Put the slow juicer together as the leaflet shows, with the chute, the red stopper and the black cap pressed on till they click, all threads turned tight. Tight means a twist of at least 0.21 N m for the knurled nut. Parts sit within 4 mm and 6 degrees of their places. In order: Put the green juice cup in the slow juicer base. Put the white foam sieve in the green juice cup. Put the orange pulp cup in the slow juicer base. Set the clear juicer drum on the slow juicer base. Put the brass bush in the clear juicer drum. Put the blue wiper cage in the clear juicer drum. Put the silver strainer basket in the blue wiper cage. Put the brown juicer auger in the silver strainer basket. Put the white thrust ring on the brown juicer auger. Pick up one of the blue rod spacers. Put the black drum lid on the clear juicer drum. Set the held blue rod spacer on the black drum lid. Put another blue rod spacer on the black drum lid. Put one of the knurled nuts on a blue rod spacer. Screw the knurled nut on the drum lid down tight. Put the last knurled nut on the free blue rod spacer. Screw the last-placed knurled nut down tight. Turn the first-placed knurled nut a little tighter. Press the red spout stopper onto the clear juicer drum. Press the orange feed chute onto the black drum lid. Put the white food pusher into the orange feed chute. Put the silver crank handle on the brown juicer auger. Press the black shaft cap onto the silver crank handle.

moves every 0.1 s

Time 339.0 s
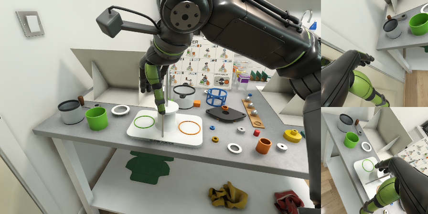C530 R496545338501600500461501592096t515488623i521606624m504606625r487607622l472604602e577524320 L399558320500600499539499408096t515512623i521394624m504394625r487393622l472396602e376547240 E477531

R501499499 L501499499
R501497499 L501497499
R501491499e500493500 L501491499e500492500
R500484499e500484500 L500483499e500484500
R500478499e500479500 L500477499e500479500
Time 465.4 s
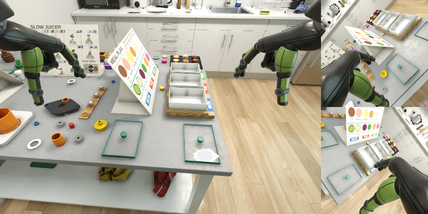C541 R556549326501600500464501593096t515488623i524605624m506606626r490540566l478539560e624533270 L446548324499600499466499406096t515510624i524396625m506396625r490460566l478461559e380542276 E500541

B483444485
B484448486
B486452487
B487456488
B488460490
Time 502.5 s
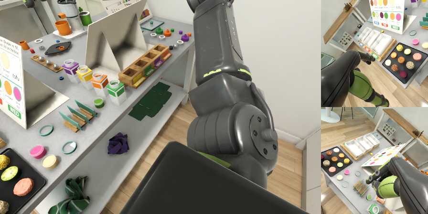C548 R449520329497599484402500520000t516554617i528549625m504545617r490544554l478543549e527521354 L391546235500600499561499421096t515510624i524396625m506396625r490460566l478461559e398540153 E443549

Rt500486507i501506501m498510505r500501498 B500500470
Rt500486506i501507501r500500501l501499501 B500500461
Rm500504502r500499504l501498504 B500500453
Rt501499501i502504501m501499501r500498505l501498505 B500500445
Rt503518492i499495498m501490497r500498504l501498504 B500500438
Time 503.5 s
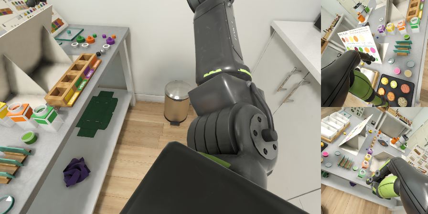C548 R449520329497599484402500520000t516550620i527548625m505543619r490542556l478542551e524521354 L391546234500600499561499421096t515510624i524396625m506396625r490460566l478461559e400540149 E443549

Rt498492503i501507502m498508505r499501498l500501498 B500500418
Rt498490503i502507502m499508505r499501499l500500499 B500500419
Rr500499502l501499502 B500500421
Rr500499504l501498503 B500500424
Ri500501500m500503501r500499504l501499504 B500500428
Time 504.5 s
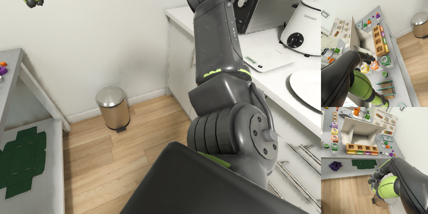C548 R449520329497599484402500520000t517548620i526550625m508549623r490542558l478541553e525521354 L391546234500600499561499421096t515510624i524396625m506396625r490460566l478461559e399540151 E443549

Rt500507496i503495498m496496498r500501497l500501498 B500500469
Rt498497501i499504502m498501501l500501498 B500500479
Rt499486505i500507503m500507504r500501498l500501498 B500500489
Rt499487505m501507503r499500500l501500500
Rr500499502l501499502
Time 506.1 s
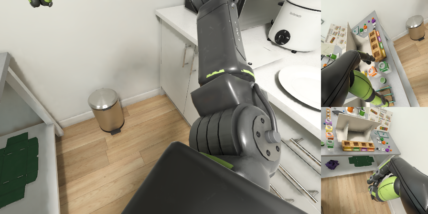C548 R452520330496599484403500523000t515540623i524549625m505552624r490540565l479539560e532521353 L392546238500600499558499419096t515510624i524396625m506396625r490460566l478461559e395540156 E445549

Rt505533481i494483490m499484490r500500497 E592500
Rt505529483i496483491m498486492r500500497l501500497 E607500
Ri498483491m496487492r500500497 E602500
Rt505526484i496485492m497488493r500500497l501500498 E577500
Ri496485492m497489493r500500497l500500498
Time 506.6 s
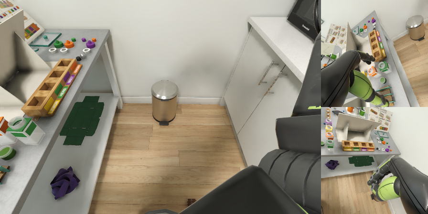C548 R501520342490599488423500564000t515545620i523548624m507549623r490540561l479539556e582521327 L406546287500600499516499401096t515510624i524396625m506396625r490460566l478461559e373540211 E471549

Rt505525483i497485492r500501497l500500498
Ri497485492m496490493l500500498
Rt505524483i498485492r500501498l500501498
Rt505524483
Ri501486493m496493495r499501499l500501499
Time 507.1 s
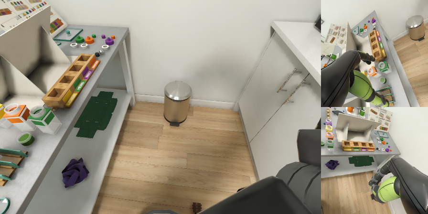C548 R513520341489599489431500572000t514543619i519548624m508549622r490541557l479540552e592521318 L413546296499600499506499400096t515510624i524396625m506396625r490460566l478461559e372540225 E477549

Rt505523484i501487493m495493495l500501499
Ri501488494r500501499l500501499 E498507
Rt506520485i504488494m500495497r500502499l500501499 E492529
E484556
Rt503511492i497494498l500501500 E479574
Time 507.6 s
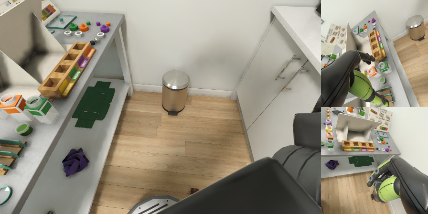C554 R510518343489599488429500570000t515558608i523543621m504544619r490543556l478541551e590519322 L411544295500600499508499400096t515510624i524396625m506396625r490460566l478461559e372538223 E475554

Rt502502499i499498500m499497499 E480570
Rm500497499 E487547
Ri498496498
Rt502503498
Ri498496497m500498499
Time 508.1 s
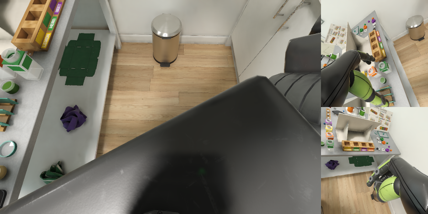C568 R502514348490599488424500565000t515557609i524544622m504543619r490543556l478542551e583516332 L407541293500600499515499401096t515510624i524396625m506396625r490460566l478461559e373535218 E471569

Rm501497499
Rt502503499i499497498
Rm501496499
Rm500496498
Rt499496503i501500500m500499500r500501498l500501498
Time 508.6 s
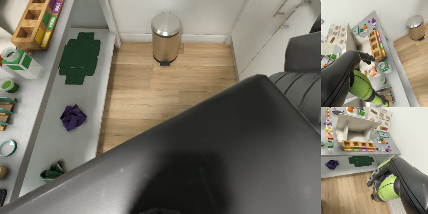C568 R502514348490599488424500565000t518557609i525545622m506543620r490543556l478542551e583516332 L407541293500600499515499401096t515510624i524396625m506396625r490460566l478461559e373535218 E471569

Rt498490506i501503501m499503501 B495499505
Rt495484509i502505502m499507503r500501498 B484498516
Rt496477511i503509503m500510505r500501498l500501498 B470495530
Rt496477511i503508503m501509505r500500501l501499501 B458493543
Ri501505502r500499503l501498503 B448491552
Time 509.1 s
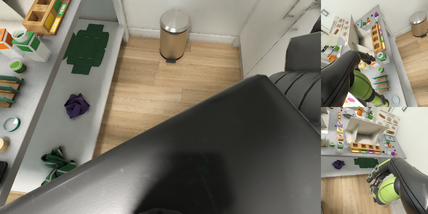C568 R503514346490599488424500565002t513536621i528554625m505553625r490544554l478543549e585516331 L407541292500600499515499401096t515510624i524396625m506396625r490460566l478461559e372534222 E471569

Rt500504500i498496499m500497499r500498505l501498505 B442489557
Rt504524490i495487495m499488493 B441488559
Rt506535482i493482491m499483489r500500501l501500501 B444489558
Rt504526486m500487492r500501498l500500499 B449491552
Rt502512494i499492496m501493496l500501498 B459493542
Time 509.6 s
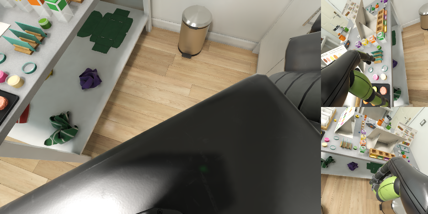C568 R502514348490599488424500565000t515547618i517552625m506548622r490543557l478541552e583516333 L406540293500600499515499401096t515510624i524396625m506396625r490460566l478461559e371535223 E471569

Rt501505497i505491497m499496498r499501498l500501498 B471495529
Rt499497501i505495499m499501501r499501498l500501498 B485497515
Rt498488504i500503502m501505503r500501498l500501498
Rt497487504i500504502m501505503r500500499l500500499
Rr500499502l501499502
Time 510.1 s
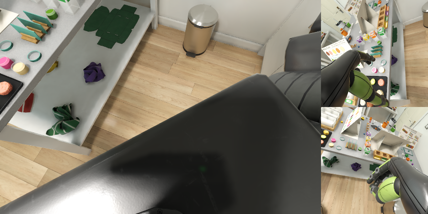C568 R502514348490599487424500565000t514538621i526552626m505552625r490544555l478543550e583516331 L406541293500600499515499401096t515510624i524396625m506396625r490460566l478461559e373535218 E471569

Rt500503500i499497499m500498499r500498504l501498504
Rt503521492i496489495m499490494
Rt506534483i494482491m499483489r500500501l501500501
Rt504528484m500486491r500501499l500500499
Rt503516491i498490495m501491495r500501497l500501498
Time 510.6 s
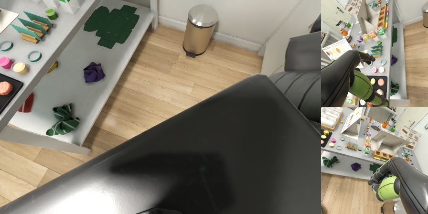C568 R502514348490599488424500565000t514547619i521549624m506548623r490543558l478541552e583516332 L407541293499600499515499401096t515510624i524396625m506396625r490460566l478461559e373535218 E471569

Rt501508495i501493497m499495497
Rt499500499i501498500m499499500r500501498l500501498
R501500498t497492502i500504502m499503502r500501498l500501498 L501500498
R501502498t498490503i500505502m500505502l500500499e500504500 L501502498e500504500
R501506499t498491503i500503501m500504502r500499502l501499502e500508500 L500506499e500508500
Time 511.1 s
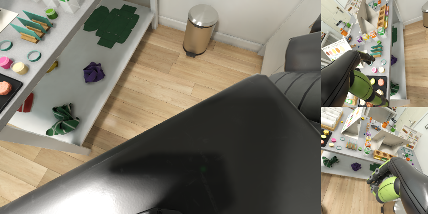C568 R502514348490599488424500565000t514540620i526551626m505552625r490544555l478542550e583515332 L407541293500600499515499401096t515510624i524396625m506396625r490460566l478461559e373534218 E471569

R501510499r500498504l501498503e499512500 L500510500e500512501
R500514499t501513495i497492496m500493496r500498504l501499504e500515500 L501514499e500515500
R500517499t504529487i495485493m499486492r500500502l500500502e500518500 L501517499e500518500
R501520499t505532483i494483491m499484490r500501499l500501500e501521500 L500520499e500521499
R501524499t504523488i495490495m497488493r500501497l500501498e502523500 L500524499e500523499
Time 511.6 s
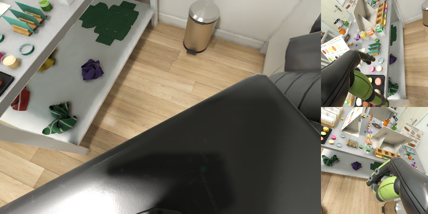C568 R502514348490599488424500565000t515546619i525545623m508550624r490542559l478541553e583516332 L406541293500600499515499401096t515510624i524396625m506396625r490460566l478461559e373535218 E471569

R501524499t502514493i497495498m496492496e502523500 L501524499e500523498
R501523499t501506497i499498500m496496498r499501498l500501498e501523500 L501523499e500522499
R500520499t500497500i500501501m497500500r499501498l500501498e500522500 L501521499e500522500
R500520499t500490503i500504502m500503502r500501498e500522500 L500521499e500522500
R500520499t500491502r500500501l501499500e500522500 L500520499e500522500
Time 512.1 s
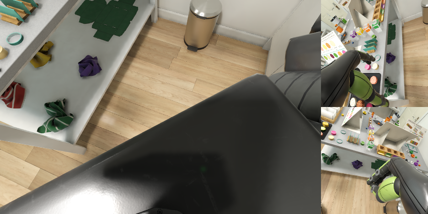C568 R502516348490599488424500565000t514541621i525550626m505552625r490543555l478543550e584515332 L406542293500600499515499401096t515510624i524396625m506396625r490460566l478461559e373534218 E471569

R501521499t501494502r500499503l501498502e500522500 L500520499e500522500
R501521499t502507497i499496498m500496497r500498504l501498504e500522500 L501520499e500521501
R500521499t503523491i497489495m500488493e500522500 L501521499e500522500
R500521499t505533482i495485491m499483489r500500501l500500501e500522500 L501522499e500522500
R500520499t504523489i496491495m500490494r500501497l500501498e500521500 L500520500e500521500
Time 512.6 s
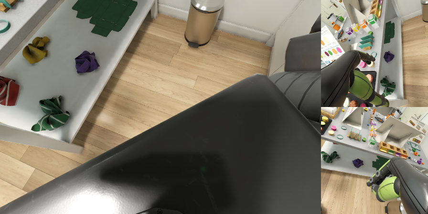C568 R502516348490599488424500565000t515546619i523545624m506548623r490542559l478541553e584515332 L407542293500600499515499401096t515510624i524396625m506396625r490460566l478461559e373534218 E471569

R501520499t503512494i498496498m500495497r500501497e500521500 L500520500e500521500
R501520500t500503498i499499500m498499500l500501498e500521500 L500520499e500521500
R500521500t499495501i499503502m497503502r500501498l500501498e500522500 L500521499e500522500
R500520499t499491502i500504501m500504502e500521500 L500520500e500521501
R500519499m500504502r500500501l501500501e500520500 L501519500e500520501
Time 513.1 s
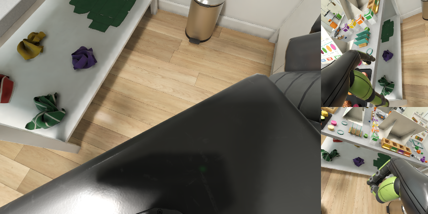C568 R502516348490599488424500565000t514540620i524548625m505552625r490543555l478542550e584516332 L406542293500600499515499401096t515510624i524396625m506396625r490460566l478461559e373534218 E471569

R500518499m500502501r500499503l501499503e500519500 L501518499e500519500
R500518500t501507498i500499500m500496498r500499504l501498504e500519500 L500518499e500519500
R500518500t503523491i498492496m499488493e500519500 L500518500e500519500
R500520500t505532482i496486492m499483489r499500500l501500500e500520500 L500520500e500520500
R501519499t504522488i496490494m501489493r500501497l500501498e500521500 L500519500e500520500
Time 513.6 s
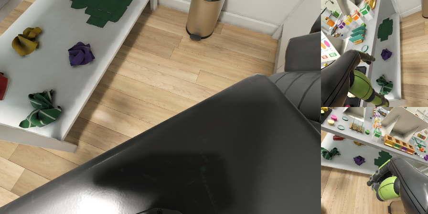C568 R502516348490599488424500565000t514550617i522547624m504547622r490542559l479541554e584515332 L407542293500600499515499401096t515510624i524396625m506396625r490460566l478461559e373534218 E471569

R501521499t502508496i499494498m501496498e500522500 L500521499e500521499
R500521500t500499500i500497500m500499500l500501498e500522500 L501521499e500522500
R500522500t498492503i500503502m500503502r499501498l500501498e500522500 L500522500e500522500
R500521500t498487504i500504502m501505503r499501498e500521500 L500521500e500522500
R500519500r499500500l500500501e500520500 L500519500e500521501
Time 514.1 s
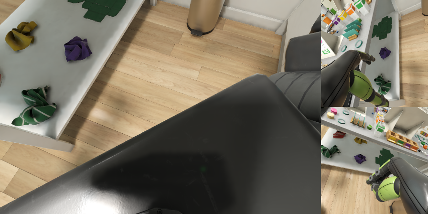C568 R502516348490599488424500565000t516546618i526550626m505548624r490544555l478542550e584516332 L407542293500600499515499401096t515510624i524396625m506396625r490460566l478461559e373534218 E471569

R500518500t497489503r500499503l501499502e499519500 L500518500e500520501
R500519499r500498504l501499503e500521500 L500520500e500520500
R500520499t500508498i498496499m500496498l501499503e500521500 L500521499e500521499
R500520500t503523490i496489495m499489493e500521500 L500519499e500520500
R500517500t506533483i494484491m499484489r500500499l500500499e499519500 L500517500e500519501
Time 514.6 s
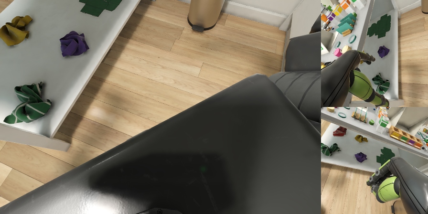C568 R502515348490599488424500565000t514547618i525545624m502547623r490542559l479541554e584515332 L406542293500600499515499401096t515510624i524396625m506396625r490460566l478461559e373534218 E471569

R500514500t504524487i495489494m501488492r500501497e498517500 L500514500e500517503
R500510500t502510495i498495497m502495497l500501498e498513500 L500510500e500513502
R501507500t500500499i501496499m500497499r500501497l500501498e499508500 L500506500e500508501
Rt499492502i503500500m500501501l500501498 L501503500
Rt497486504i501505502m501505503r500501498l500501498
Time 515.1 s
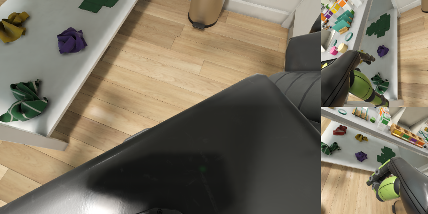C568 R502514348490599488424500565000t516550616i525547624m505547623r490543556l478542551e583516332 L407540293500600499515499401096t515510624i524396625m506396625r490460566l478461559e373535219 E471569

Rt497487504i501505502r500501500l501500500 L500500500
Ri501504502r500499502l501499502
Rt496488504i501502501r500499504l501498503
R500501499t496492502m500504502r500499502l500499501
R503511498t499492502i501505501m500506501r500500502l501500502
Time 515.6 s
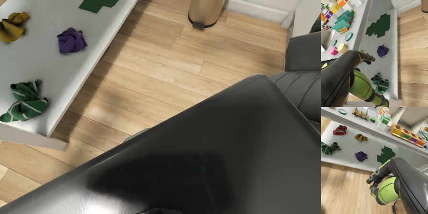C568 R502515348490599488424500565000t512538620i526551626m506552625r490542558l478541553e583516332 L407541293500600499515499401096t515510624i524396625m506396625r490460566l478461559e373535219 E471569

R507525497500499499500t500483503i502517503m500518502r500500503l500500503
R511538495500498498500t501475503i499529502m500528501r500499504l500499503
R513546493500497497500t501478502i500524500m500520500l501497504
R514550493499497497500i499515498m500514499r500500502l501498503
R515551493499497497500t501495500i498507498m500506499r500500502l501500503
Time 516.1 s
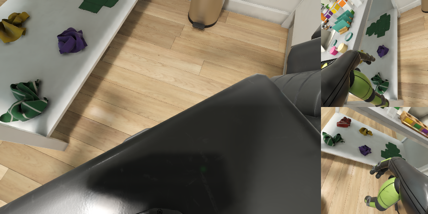C568 R509538344495599487421504561055t513511623i527581627m506581626r490541563l479538558e594528330 L407541293500600499515499401096t515510624i524396625m506396625r490460566l478461559e373535219 E471569

R515552493500497497500t501499500i498503498r500500502l500500501
R514551492500497497500i498501499r500500502l500500501
R514551492499497497500t501501501i499499499m501500499l500500501
R514551493499497497500r500499501
R514551493500497497500r500499501
